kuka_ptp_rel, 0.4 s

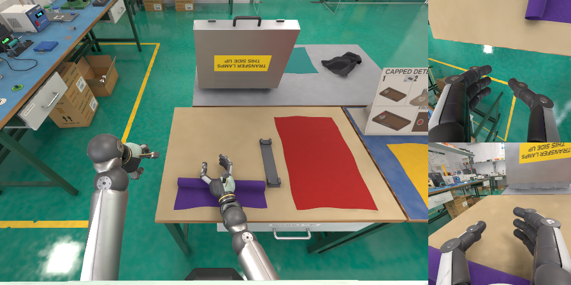R joints -16 -6 -20 92 3 7 80, 549 1 856, 96 28 -9, 28 -96 -1, 49, tips 0 -34 145, 23 33 147, 0 33 147, -23 33 147. L joints -1 2 0 124 15 -98 -13, 509 259 926, 42 -1 -91, -91 0 -42, 30, tips 0 25 145, 23 -23 146, 0 -23 147, -23 -23 146. Torso joints 803. Base. Head 0 52. Camera 127 1 1523, 62 0 -78, 0 -100 0

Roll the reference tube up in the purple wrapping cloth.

R: PTP_REL {A1 -3.79, A2 0.53, A3 -0.82, A4 3.02, A5 0.28, A6 0.76, A7 -0.83}
R: GRIP(50.3)
L: PTP_REL {A1 -0.07, A2 0.02, A3 -0.01, A4 0.13, A5 0.00, A6 -0.03, A7 0.02}
L: GRIP(30.1)
